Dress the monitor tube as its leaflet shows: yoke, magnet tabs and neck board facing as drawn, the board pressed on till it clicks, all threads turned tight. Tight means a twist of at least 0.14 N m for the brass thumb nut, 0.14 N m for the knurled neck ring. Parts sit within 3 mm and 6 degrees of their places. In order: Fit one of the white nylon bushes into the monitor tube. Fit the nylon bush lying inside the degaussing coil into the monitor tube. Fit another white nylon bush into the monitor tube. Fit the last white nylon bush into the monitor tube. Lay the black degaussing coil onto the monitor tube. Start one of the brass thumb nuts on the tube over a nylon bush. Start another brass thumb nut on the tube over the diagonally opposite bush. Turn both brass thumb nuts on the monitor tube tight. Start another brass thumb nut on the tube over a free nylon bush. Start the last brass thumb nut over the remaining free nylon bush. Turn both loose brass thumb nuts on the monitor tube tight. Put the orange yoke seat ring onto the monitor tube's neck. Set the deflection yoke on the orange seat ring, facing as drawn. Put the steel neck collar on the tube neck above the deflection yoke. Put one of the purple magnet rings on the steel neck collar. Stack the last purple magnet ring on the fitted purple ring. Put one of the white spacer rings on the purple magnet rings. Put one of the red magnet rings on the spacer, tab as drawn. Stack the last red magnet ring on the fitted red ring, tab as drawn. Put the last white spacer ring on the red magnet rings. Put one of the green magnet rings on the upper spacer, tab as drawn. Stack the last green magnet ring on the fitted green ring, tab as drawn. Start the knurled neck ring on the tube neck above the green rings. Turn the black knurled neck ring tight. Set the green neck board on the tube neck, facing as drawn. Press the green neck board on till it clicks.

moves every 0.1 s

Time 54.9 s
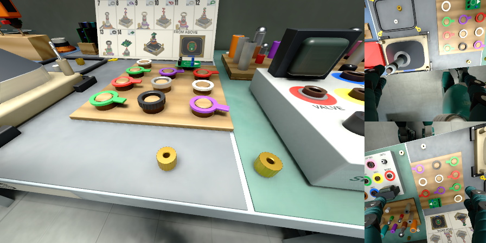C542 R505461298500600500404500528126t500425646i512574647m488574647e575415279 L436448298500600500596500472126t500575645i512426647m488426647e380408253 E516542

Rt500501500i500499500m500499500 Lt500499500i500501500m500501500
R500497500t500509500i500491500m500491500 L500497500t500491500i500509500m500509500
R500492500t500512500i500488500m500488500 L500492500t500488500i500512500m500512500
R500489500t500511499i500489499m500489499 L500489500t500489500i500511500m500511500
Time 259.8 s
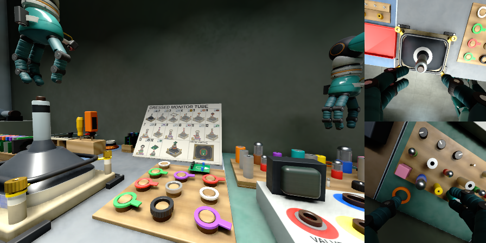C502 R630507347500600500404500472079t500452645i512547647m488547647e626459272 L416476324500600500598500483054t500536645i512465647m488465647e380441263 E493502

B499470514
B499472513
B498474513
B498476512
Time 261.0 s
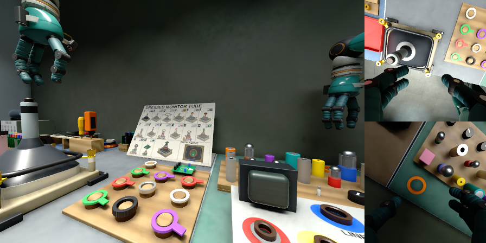C502 R630507347500600500404500472079t500452645i512547647m488547647e627459273 L416476324499600500598501483054t500536645i512465647m488465647e381441262 E493502

hold
hold
hold
R498506504
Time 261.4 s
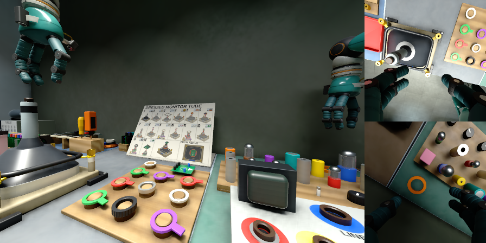C502 R630507347500600500404500472079t500452645i512547647m488547647e627459273 L416476324500600500598500483054t500536645i512465647m488465647e382441262 E493502

R497513510500501500500
R496522518
R496528523500501500500
R502534521500502500500
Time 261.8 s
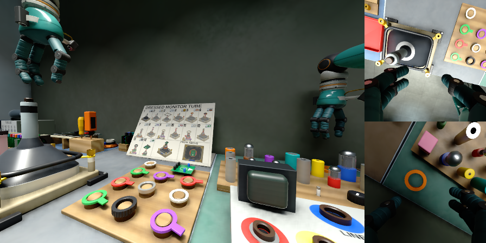C502 R629517355500600500404500473079t500452645i512547647m488547647e624463280 L416476324500600500598501483054t500536645i512465647m488465647e382441262 E493502

R510538516500502500500
R515538506500502500500
R516535497501502500500
R512526494
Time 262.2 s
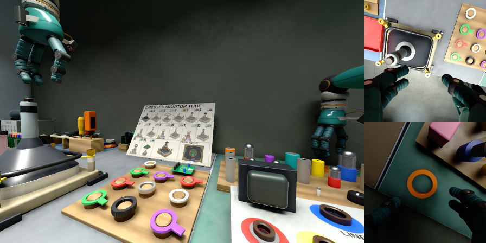C502 R635533356500600500403500476079t500452645i512547647m488547647e622471283 L416476324500600500598500482054t500536645i512465647m488465647e381441262 E493502

R508517495
R503509498
R501503499
hold
hold
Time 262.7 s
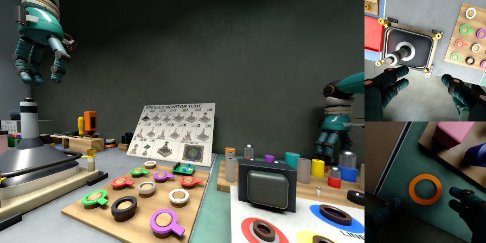C502 R636536355500600500403500476079t500452645i512547647m488547647e623472282 L416476324500600500598500483054t500536645i512465647m488465647e381441262 E493502

R500506500
R500512500
R500518500
R500519500
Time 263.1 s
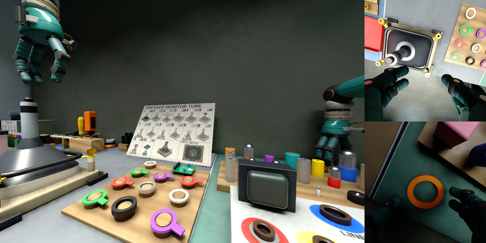C502 R636541355500600500403500476079t500452645i512547647m488547647e623474282 L416476324500600500598500483054t500536645i512465647m488465647e381441262 E493502

R500515500
R500510500
R500505500
hold
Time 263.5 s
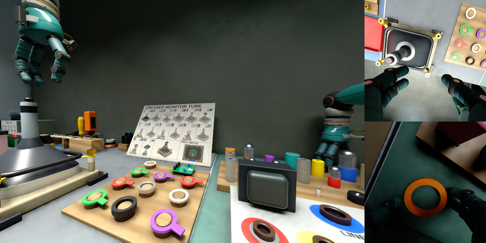C502 R636546355500600500403500476079t500452645i512547647m488547647e622476282 L416476324500600500598500483054t500536645i512465647m488465647e381441262 E493502

hold
Rt500509500i500492500m500492500
Rt500503500i500499500m500499500
Rt500505500i500497500m500497500
Rt500504500i500495500m500495500
Ri500495500m500495500
Rt500505500i500495500m500495500
